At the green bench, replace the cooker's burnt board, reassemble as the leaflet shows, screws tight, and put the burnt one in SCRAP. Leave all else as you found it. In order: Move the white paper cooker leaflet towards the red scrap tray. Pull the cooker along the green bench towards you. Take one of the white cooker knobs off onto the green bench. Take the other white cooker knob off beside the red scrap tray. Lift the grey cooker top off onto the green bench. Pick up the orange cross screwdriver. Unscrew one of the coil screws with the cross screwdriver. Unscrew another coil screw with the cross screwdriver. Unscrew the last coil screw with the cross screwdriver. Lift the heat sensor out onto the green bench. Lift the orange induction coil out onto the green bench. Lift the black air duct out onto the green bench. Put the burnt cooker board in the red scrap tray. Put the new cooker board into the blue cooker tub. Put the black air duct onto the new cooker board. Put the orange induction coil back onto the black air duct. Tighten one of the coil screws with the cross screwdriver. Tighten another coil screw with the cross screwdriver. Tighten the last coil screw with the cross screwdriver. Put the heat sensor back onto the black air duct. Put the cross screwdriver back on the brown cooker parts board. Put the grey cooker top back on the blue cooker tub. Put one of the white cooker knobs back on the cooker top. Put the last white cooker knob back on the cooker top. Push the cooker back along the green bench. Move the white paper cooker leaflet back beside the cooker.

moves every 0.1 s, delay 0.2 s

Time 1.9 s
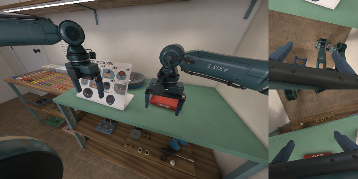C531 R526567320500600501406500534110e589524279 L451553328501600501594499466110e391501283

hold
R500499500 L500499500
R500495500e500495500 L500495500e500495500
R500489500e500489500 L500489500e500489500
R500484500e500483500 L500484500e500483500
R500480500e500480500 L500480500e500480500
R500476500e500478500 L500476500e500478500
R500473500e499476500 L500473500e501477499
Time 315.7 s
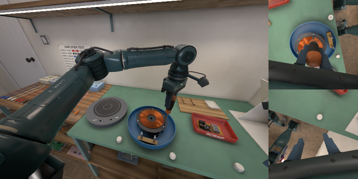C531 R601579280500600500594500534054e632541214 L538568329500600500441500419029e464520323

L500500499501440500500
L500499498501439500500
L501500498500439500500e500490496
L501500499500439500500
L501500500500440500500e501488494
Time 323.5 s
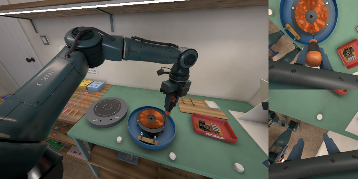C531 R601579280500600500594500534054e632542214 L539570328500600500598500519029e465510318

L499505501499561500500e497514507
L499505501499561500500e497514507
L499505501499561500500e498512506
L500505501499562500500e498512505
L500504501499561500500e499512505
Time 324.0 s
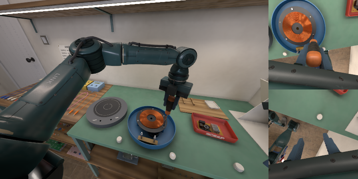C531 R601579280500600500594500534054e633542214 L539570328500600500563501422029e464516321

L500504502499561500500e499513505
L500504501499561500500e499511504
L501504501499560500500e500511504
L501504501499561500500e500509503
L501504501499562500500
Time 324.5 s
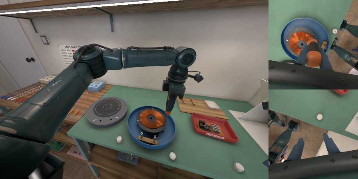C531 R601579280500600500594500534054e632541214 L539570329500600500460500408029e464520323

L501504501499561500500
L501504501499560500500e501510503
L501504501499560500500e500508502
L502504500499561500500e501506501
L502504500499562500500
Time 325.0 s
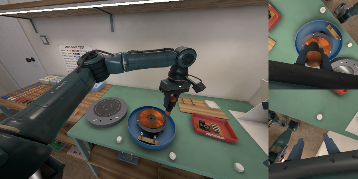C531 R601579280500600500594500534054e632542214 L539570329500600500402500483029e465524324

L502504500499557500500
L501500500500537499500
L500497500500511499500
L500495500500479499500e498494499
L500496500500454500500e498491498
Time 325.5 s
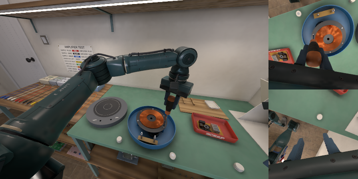C531 R601579280500600500594500534054e632541214 L539570329500600500430500572029e466527324

L499498500501442500500e498491498
L498500500501440500500
L498500500500440500500
L499499500500440500500e498492498
L499499500500439500500
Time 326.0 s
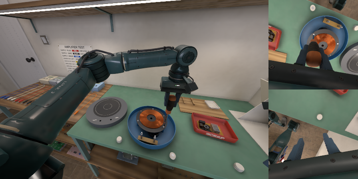C531 R601579280500600500594500534054e632541214 L539569329500600500400500493029e465524324

L499500499501440500500e498490497
L499501499500440500500
L500500499500439500500e499490497
L500499499500439500500
L500499498501440500500
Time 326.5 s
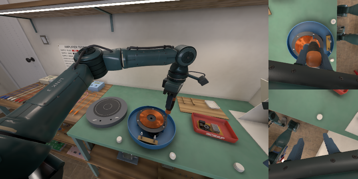C531 R601579280500600500594501534054e632541214 L539569329500600500460500408029e464519322

L500500498500441500500e500490496
L500500499500439500500
L501500499500440500500
L501500499500440500500e502489494
L501500500501439500500
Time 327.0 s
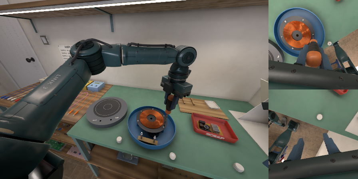C531 R601579280500600500594500534054e632542214 L539569328500600500563500422029e464514321

L501499499501440500500
L501500499500440500500e502487493
L501500501500440500500
L501500501501439500500
L501502501501444500500e503489492
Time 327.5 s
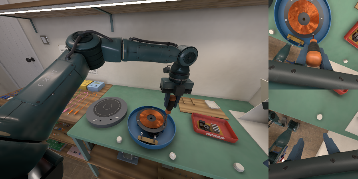C531 R601579280500600500594500534054e632541214 L539569328500600500600500509029e465509318

L501505500501464500500
L500506500500489500500
L500506500500522500500
L499505500499547500500
L499505500499558500500e495513509
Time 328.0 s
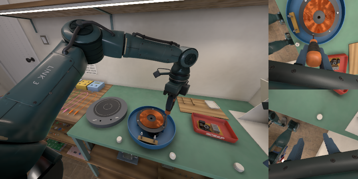C531 R601579280500600500594500534054e632541214 L540570328500600501570500572029e467506316

L499505500499561500500e495512508
L499505500499562500500e496513508
L499505500499562500500e496515508
L499505501499562500500e496514507
L499504501499562500500e497514507
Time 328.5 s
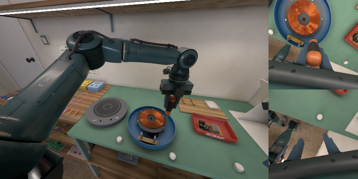C531 R601579280500600500594500534054e632542214 L539570328500600501597501477029e465512319

L499504501499562500500e497514507
L500504502499562500500e498513506
L500504502499562500500e499512505
L500504502499562500500e499512505
L500504501499562500500e499511504
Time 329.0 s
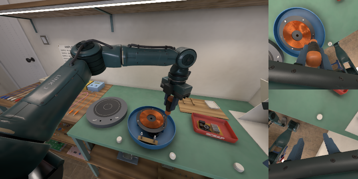C531 R601579280500600500594500534054e633542214 L539570329499600500525501403029e464517322

L501504502499561500500e499512504
L501504502499562500500e500512504
L501504501499561500500e500510503
L501504501499561499500e500510503
L501504501499562500500e500510503
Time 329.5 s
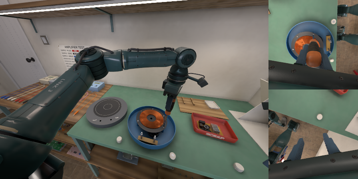C531 R601579280500600500594500534054e632542214 L539570329499600500433500426029e465521323

L502504501499561500500e501511503
L502504500499562500500e501509502
L502504500499563500500e500507501
L501504500499558499500
L501504500499537499500
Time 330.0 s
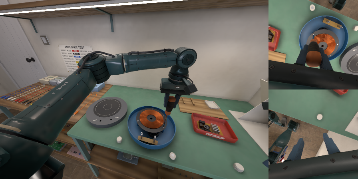C531 R601579280500600500594500534054e632542214 L539570329499600501407499536029e466525324

hold
hold
hold
L500500500
L500496500500497499500
L500495501500477499500
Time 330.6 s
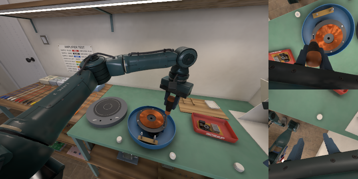C531 R601579280500600500594500534054e633541214 L540570329500600500430499572029e466526324

L500495501500454500500e499492498
L499498501500442500500e499491498
L499500500500440500500
L498500499500440500500
L498500500500440500500e498491498
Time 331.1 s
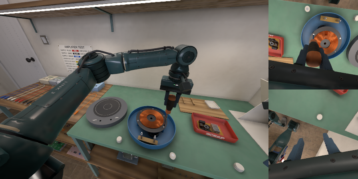C531 R601579280500600500594500534054e632541214 L539569329500600500403500525029e465524324

L499500500501440500500
L499500499501440500500
L499499499500440500500e499490497
L499500499500440500500
L500499498500439500500
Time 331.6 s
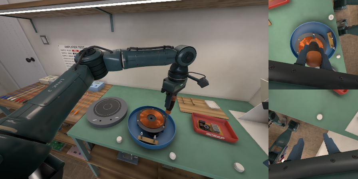C531 R601579280500600500594500534054e632541214 L539569329500600500441500419029e464519323

L500500498500440500500e501490496
L500500499500440500500
L500500499500440500500
L501500499500440500500e501489495
L501499499501440500500
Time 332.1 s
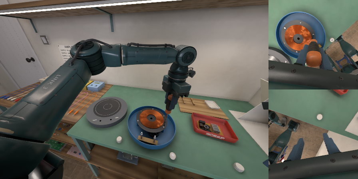C531 R601579280500600500594500534054e632541214 L539569329500600500545500410029e464515321

L501499499501439500500
L501500499500440500500e502488493
L501500500500440500500
L501500501501440500500
L501501501501439500500e503488492
